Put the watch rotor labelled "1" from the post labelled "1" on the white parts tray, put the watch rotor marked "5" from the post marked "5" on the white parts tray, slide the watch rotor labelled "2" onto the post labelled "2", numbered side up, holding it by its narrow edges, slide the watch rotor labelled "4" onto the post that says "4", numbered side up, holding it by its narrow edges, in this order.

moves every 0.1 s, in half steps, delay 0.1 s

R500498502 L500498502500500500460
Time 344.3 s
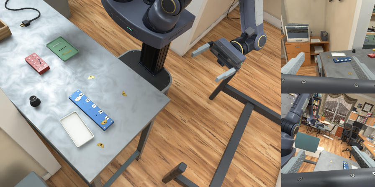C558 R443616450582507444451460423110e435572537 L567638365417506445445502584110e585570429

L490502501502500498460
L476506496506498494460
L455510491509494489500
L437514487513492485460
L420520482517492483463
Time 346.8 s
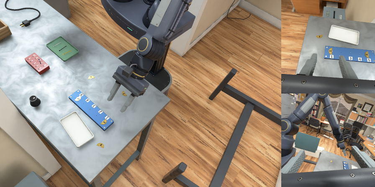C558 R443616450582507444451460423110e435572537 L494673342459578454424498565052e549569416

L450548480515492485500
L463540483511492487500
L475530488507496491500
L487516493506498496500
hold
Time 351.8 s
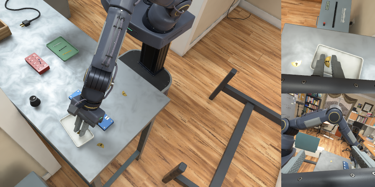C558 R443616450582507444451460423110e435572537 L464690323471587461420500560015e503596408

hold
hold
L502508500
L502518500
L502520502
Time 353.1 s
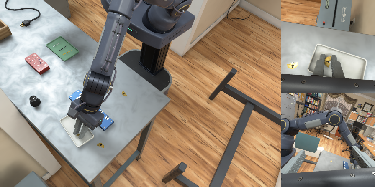C558 R443616450582507444451460423110e435572537 L464694323471587461420500560015e503598407

hold
hold
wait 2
L502494502
L502490502
L502482502
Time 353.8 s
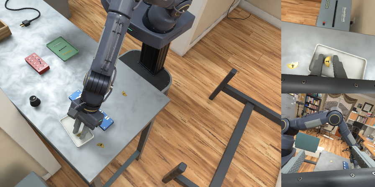C558 R443616450582507444451460423110e435572537 L464694323471587461420500560022e503598407

L502478504500500500514
L499472510500502500500
L498470522500504500500
L495468539500506500500
L490468557500508500500
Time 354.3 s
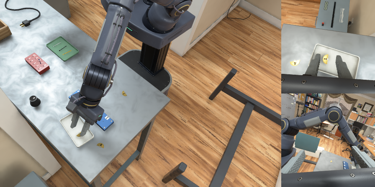C558 R443616450583507444451460423110e435572537 L464688325470587461421500562036e503594410

L486472573500510500500
L485480585500512500500
L485492591500512500500
L485502589502512500500
L486510579502510500500
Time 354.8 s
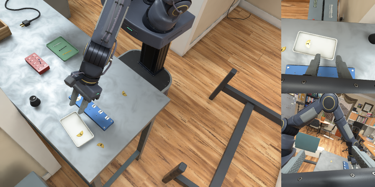C558 R443616450583507444451460423110e435572537 L460683346466587464427500569036e506583420

L491514563500508500500
L494516547500506500500
L496514530500504500500
L499510514
hold
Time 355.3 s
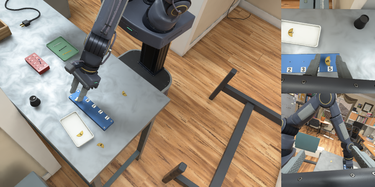C558 R443616450583507444451460423110e435572537 L457687358464587466432501573036e507579425

hold
L502498502
L502500502500500500489
L500506500
L500516498
L500518496
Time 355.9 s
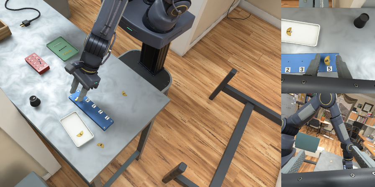C558 R443616450582507444451460423110e435572537 L457688358465587466432500573036e507579424

L500516498
L500510500
L502508502
L502506502
hold
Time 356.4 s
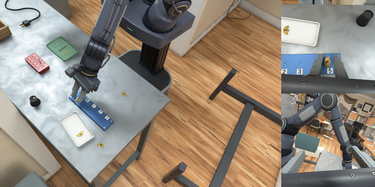C558 R443616450582507444451460423110e435572537 L457692358465587466432501573025e506581422

L502500500
hold
hold
L502500500500500500486
hold
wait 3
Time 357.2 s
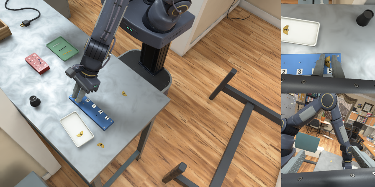C558 R443616450582507444451460423110e435572537 L457692358464587466432500573015e507582421

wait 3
L502496502
L502490502
L502482502
L502478500
L501478490
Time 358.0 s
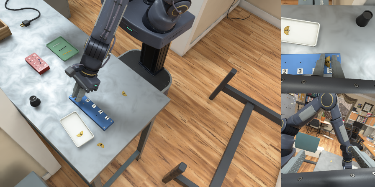C558 R443616450582507444451460423110e435572537 L457690358465587466432500573015e507581423

L498478478
L499482460
L500488444
L501496430
L500504422
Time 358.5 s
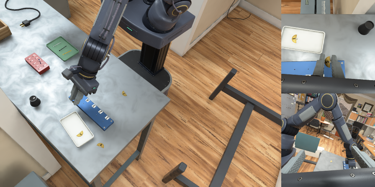C558 R443616450582507444451460423110e435572537 L457686350465587466432500573015e506582421

L500512428
L500518442
L499518462
L500516476
L501508488
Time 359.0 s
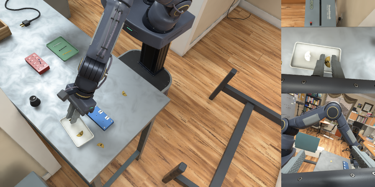C558 R443616450582507444451460423110e435572537 L456689334465587467432500573015e504592411

hold
hold
hold
L502510502
L502520502
L502520502
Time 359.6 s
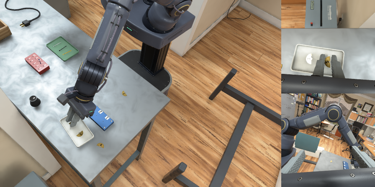C558 R443616450582507444451460423110e435572537 L456691332464587466432500573015e504593410

L500510502
L502504502
hold
hold
L502498500
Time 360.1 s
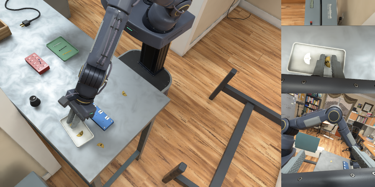C558 R443616450582507444451460423110e435572537 L456694332464587466432500573015e503595409

L502498500500500500510
L502498500500500500507
hold
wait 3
L502494502
L502488502
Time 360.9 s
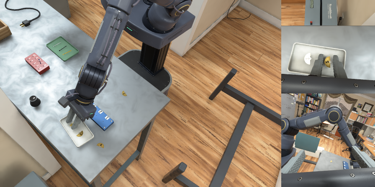C558 R443616450582507444451460423110e435572537 L456694332465587466432500573022e503595409

L502482502
L500478504500500500514
L503474516500502500500
L506472532500504500500
L512474553500504500500
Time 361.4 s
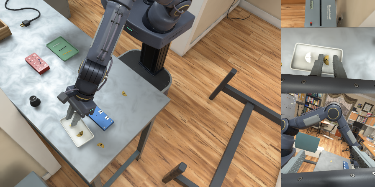C558 R443616450582507444451460423110e435572537 L456689334464587467432500574027e504592411

L514476573502506500500
L517478593502506498500
L520484603502508498500
L520492607500508498500
L520500609502508500500
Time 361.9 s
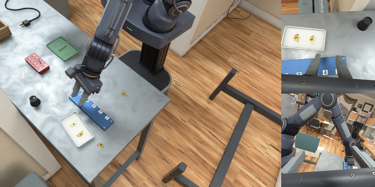C558 R443616450583507444451460423110e435572537 L460684355463588469437500577036e510579421

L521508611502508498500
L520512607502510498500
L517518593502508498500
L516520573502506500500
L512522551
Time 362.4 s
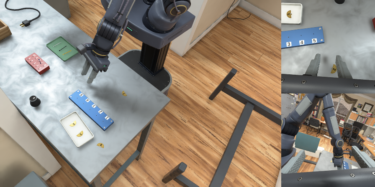C558 R443616450583507444451460423110e435572537 L465687382462588473442500582036e518571430

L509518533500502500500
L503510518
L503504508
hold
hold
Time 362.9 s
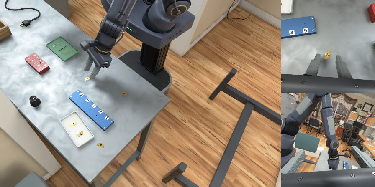C558 R443616450582507444451460423110e435572537 L466690388462588473443500582036e519571428

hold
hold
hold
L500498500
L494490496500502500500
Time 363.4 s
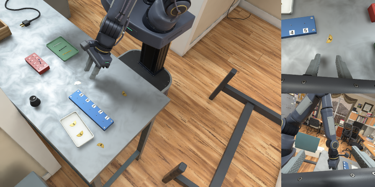C558 R443616450582507444451460423110e435572537 L466690388462588473443500582036e519571428

L485482491
L473482482
L460486473
L456498469e467520494
L460508473500502502500e473524482
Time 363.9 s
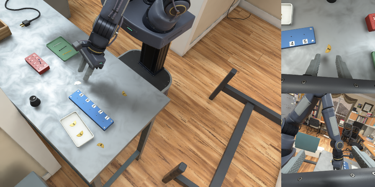C558 R443616450582507444451460423110e435572537 L459687383462589474444500583036e515571432

L472514478e476522480
L483514489e483516485
L494508494
hold
hold
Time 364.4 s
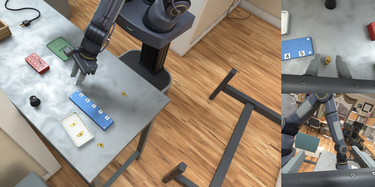C558 R443616450582507444451460423110e435572537 L453691379461588474445500583036e509576428

hold
L500508500500500500489
L498516500
L498520498
L498514500
L500512500
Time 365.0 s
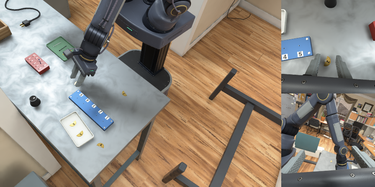C558 R443616450582507444451460423110e435572537 L453693379461588474445500583035e508577426

L502508500
L502506500
hold
hold
hold
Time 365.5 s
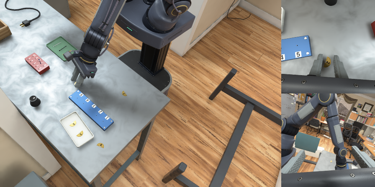C558 R443616450582507444451460423110e435572537 L452695379461588474445500583025e508579425

L502500502498500500486
hold
hold
hold
L504500498500500500500
hold
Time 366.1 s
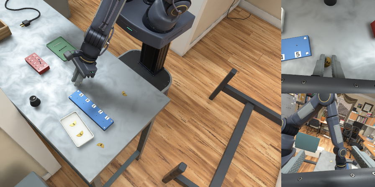C558 R443616450582507444451460423110e435572537 L452695379461588474445500583015e508579425

hold
hold
L502496500
L502490500
L502482500
L502476500
